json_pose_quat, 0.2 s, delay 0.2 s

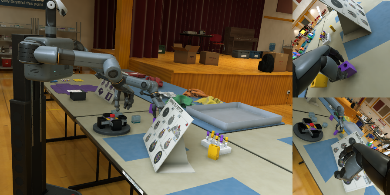R 611 -226 1061, 0 0 -100, 35 94 0, 45, tips 17 16 123, 26 78 124, 6 78 124, -13 40 66. L 670 289 876, -1 0 -100, -82 57 1, 33, tips 17 -23 123, 26 -73 125, 6 -72 125, -13 -40 66. Base. Camera 1076 -1466 1425, -26 94 -23, 95 29 8
{"right": {"position": [0.611, -0.226, 1.061], "rotation": [0.002, -0.176, -0.984, 0.001], "gripper": 0.045, "thumb": [0.017, 0.016, 0.123], "index": [0.026, 0.078, 0.124], "middle": [0.006, 0.078, 0.124], "ring": [-0.013, 0.040, 0.066]}, "left": {"position": [0.670, 0.289, 0.876], "rotation": [0.002, 0.464, -0.886, -0.002], "gripper": 0.033, "thumb": [0.017, -0.023, 0.123], "index": [0.026, -0.073, 0.125], "middle": [0.006, -0.072, 0.125], "ring": [-0.013, -0.040, 0.066]}, "base": [0.000, 0.000, 0.000]}

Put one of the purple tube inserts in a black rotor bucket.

{"right": {"index": [0.027, 0.078, 0.124], "middle": [0.006, 0.078, 0.125], "ring": [-0.013, 0.041, 0.067]}, "left": {"position": [0.670, 0.289, 0.871], "rotation": [0.001, 0.465, -0.886, -0.002], "gripper": 0.036, "thumb": [0.016, -0.022, 0.124], "index": [0.025, -0.071, 0.125], "middle": [0.006, -0.071, 0.125], "ring": [-0.013, -0.041, 0.067]}}
